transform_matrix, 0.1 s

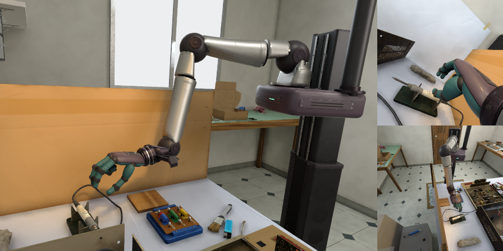R 673 184 137, 57 31 -76, 68 35 65, 37, tips 15 21 124, 24 72 126, 7 72 126, -10 41 66, -21 39 60. Base. Camera 552 877 465, -15 -97 -20, -99 14 7
matrix: -0.464 0.680 0.567 0.673 0.886 0.348 0.307 0.184 0.012 0.645 -0.764 0.137; gripper: 0.037; thumb: 0.015 0.021 0.124; index: 0.024 0.072 0.126; middle: 0.007 0.072 0.126; ring: -0.010 0.041 0.066; little: -0.021 0.039 0.060
base: 0.000 0.000 0.000

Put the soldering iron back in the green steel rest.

matrix: -0.467 0.681 0.565 0.657 0.884 0.349 0.310 0.176 0.014 0.644 -0.765 0.168; gripper: 0.036; ring: -0.010 0.041 0.065; little: -0.021 0.039 0.059
